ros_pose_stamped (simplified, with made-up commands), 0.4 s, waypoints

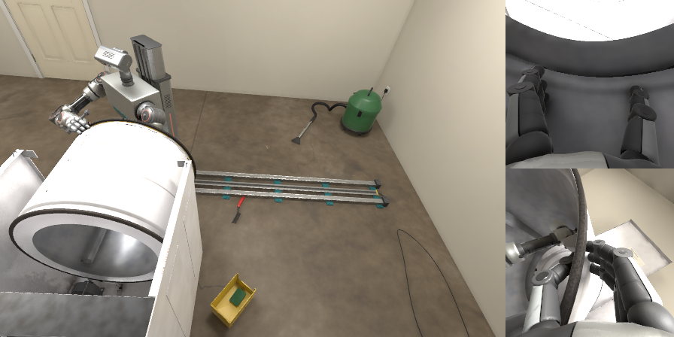R 411 206 878, -2 97 24, 38 -21 90, 9, tips 0 -22 146, 23 -6 140, 0 4 144, -23 3 144. L 537 715 874, 71 63 32, -57 78 -26, 126, tips 0 74 146, 23 -74 147, 0 -74 147, -23 -74 145. Base. Camera 656 1454 1725, -55 -43 -72, -67 74 8
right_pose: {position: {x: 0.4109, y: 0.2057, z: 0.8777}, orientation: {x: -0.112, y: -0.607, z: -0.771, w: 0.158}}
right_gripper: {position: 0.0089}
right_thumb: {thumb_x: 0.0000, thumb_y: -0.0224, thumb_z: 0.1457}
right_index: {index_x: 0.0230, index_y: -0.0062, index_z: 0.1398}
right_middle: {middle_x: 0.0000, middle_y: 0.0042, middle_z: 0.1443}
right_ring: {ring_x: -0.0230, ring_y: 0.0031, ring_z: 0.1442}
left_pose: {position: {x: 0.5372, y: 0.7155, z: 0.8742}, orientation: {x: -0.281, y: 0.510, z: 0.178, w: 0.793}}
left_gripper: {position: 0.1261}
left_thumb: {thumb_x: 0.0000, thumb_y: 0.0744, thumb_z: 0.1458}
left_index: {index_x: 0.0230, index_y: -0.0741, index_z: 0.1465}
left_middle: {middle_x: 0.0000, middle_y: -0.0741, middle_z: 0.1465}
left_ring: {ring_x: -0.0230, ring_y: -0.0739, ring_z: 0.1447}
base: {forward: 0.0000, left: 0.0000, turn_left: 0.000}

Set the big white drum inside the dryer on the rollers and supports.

right_pose: {position: {x: 0.4425, y: 0.2364, z: 0.8620}, orientation: {x: -0.109, y: -0.600, z: -0.775, w: 0.166}}
right_gripper: {position: 0.0000}
right_thumb: {thumb_x: 0.0000, thumb_y: 0.0156, thumb_z: 0.1256}
right_index: {index_x: 0.0230, index_y: -0.0074, index_z: 0.1391}
right_middle: {middle_x: 0.0000, middle_y: -0.0097, middle_z: 0.1369}
right_ring: {ring_x: -0.0230, ring_y: -0.0100, ring_z: 0.1373}
left_pose: {position: {x: 0.5687, y: 0.7444, z: 0.8662}, orientation: {x: -0.278, y: 0.506, z: 0.184, w: 0.795}}
left_thumb: {thumb_x: 0.0000, thumb_y: 0.0779, thumb_z: 0.1435}
left_ring: {ring_x: -0.0230, ring_y: -0.0890, ring_z: 0.1389}
